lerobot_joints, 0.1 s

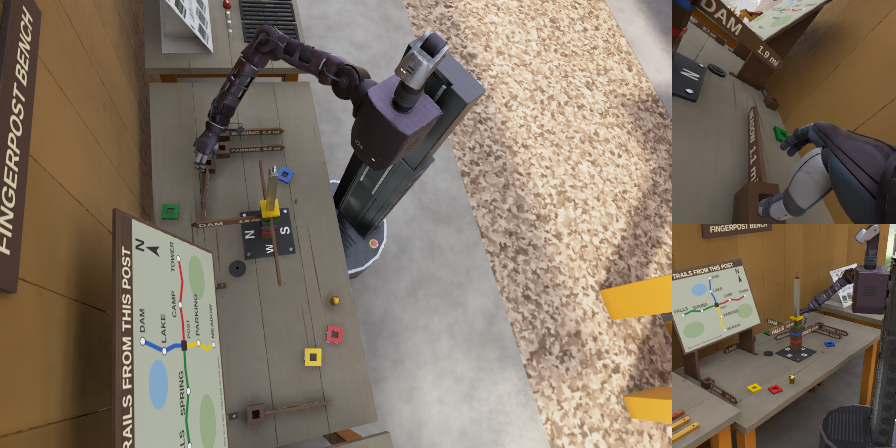R joints 36 77 -77 85 11 11 63, 453 -381 74, 25 14 -96, 89 35 28, 63, tips 12 2 104, 20 77 105, 5 77 105, -9 34 55, -18 33 50. Torso joints 658. Base. Camera 741 280 1303, -38 -15 -91, -74 64 20
{"j1.pos": 35.6, "j2.pos": 76.8, "j3.pos": -77.5, "j4.pos": 85.0, "j5.pos": 11.4, "j6.pos": 11.0, "j7.pos": 63.1, "grip.pos": 78, "thumb_x.pos": 12.2, "thumb_y.pos": 1.7, "thumb_z.pos": 104.1, "index_x.pos": 19.8, "index_y.pos": 77.3, "index_z.pos": 105.3, "middle_x.pos": 5.2, "middle_y.pos": 77.5, "middle_z.pos": 105.0, "ring_x.pos": -8.7, "ring_y.pos": 34.3, "ring_z.pos": 55.0, "little_x.pos": -18.3, "little_y.pos": 33.1, "little_z.pos": 49.8, "t1.pos": 658.3, "forward.pos": 0.0, "left.pos": 0.0, "turn_left.pos": 0.0}

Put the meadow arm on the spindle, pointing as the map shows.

{"j1.pos": 29.6, "j2.pos": 77.0, "j3.pos": -70.6, "j4.pos": 88.0, "j5.pos": 18.8, "j6.pos": 4.6, "j7.pos": 63.6, "grip.pos": 78, "thumb_x.pos": 12.3, "thumb_y.pos": 1.8, "thumb_z.pos": 104.2, "index_x.pos": 19.7, "index_y.pos": 77.5, "index_z.pos": 105.2, "middle_x.pos": 5.1, "middle_y.pos": 77.7, "middle_z.pos": 105.0, "ring_x.pos": -8.8, "ring_y.pos": 34.3, "ring_z.pos": 55.1, "little_x.pos": -18.1, "little_y.pos": 33.2, "little_z.pos": 49.8, "t1.pos": 658.3, "forward.pos": 0.1, "left.pos": 0.1, "turn_left.pos": 0.0}
